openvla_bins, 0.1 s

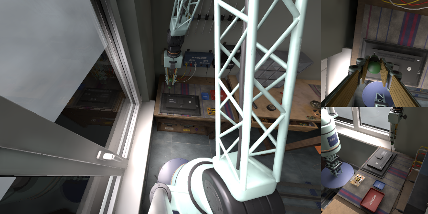R 84 -213 892, 0 54 84, 100 5 -3, 30. Camera 882, 0 -54 -84

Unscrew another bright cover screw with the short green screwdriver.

128 128 128 128 145 155 1
